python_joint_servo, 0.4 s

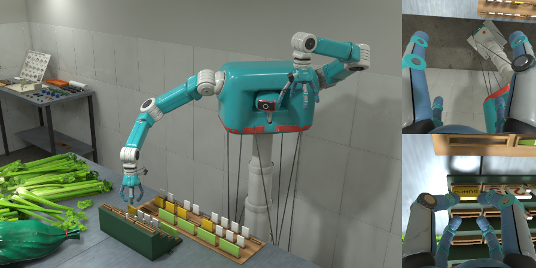R joints -33 54 11 88 62 -62 -18, 149 -641 97, 8 0 -100, 100 -4 8, 38, tips 0 -26 123, 25 0 123, 0 26 122, -25 0 123. L joints 114 27 -69 73 -67 103 -15, 418 -2 621, 0 0 -100, 0 -100 0, 126, tips 0 73 123, 73 0 123, 0 -73 123, -73 0 123. Torso joints 658. Base. Camera 1857 -574 1063, -92 13 -36, 14 99 1
right.servo_j([-0.582, 0.934, 0.198, 1.530, 1.086, -1.086, -0.315])
right.gripper.move(0.038)
right.move_thumb(0.000, -0.026, 0.123)
right.move_index(0.025, 0.000, 0.123)
right.move_middle(0.000, 0.026, 0.122)
right.move_ring(-0.025, 0.000, 0.123)
left.servo_j([1.994, 0.471, -1.198, 1.273, -1.162, 1.805, -0.269])
left.gripper.move(0.126)
left.move_thumb(0.000, 0.073, 0.123)
left.move_index(0.073, 0.000, 0.123)
left.move_middle(0.000, -0.073, 0.123)
left.move_ring(-0.073, 0.000, 0.123)
torso.move(0.658)
base.move(0.000, 0.000, 0.000)

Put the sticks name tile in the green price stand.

right.servo_j([-0.501, 0.933, 0.111, 1.729, 0.962, -1.218, -0.046])
right.move_middle(0.000, 0.026, 0.123)
right.move_ring(-0.027, 0.000, 0.123)
